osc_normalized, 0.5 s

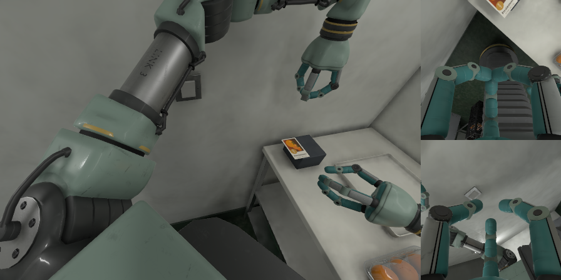R 454 -30 243, 9 98 -19, -92 1 -39, 27, tips 0 -22 147, 19 11 146, -18 11 146. L 580 105 360, 0 0 -100, 50 -87 0, 0, tips 0 9 133, 7 -2 134, -6 -3 134. Base. Head 39 46. Camera 90 49 625, 54 44 -72, 62 -78 0

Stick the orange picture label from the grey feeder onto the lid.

[0.376, 0.287, 0.160, 0.273, -0.045, -0.349, 0.62, 0.000, 0.000, 0.000, 0.000, 0.000, 0.000, 0.000, 0.000, 0.000, 0.000, 0.000, 0.000, 0.000, 0.000, 0.000, 1.00, 0.000, 0.000, 0.000, 0.000, 0.000, 0.000, 0.000, 0.000, 0.000, 0.000, 0.000, 0.000, 0.000, 0.000]
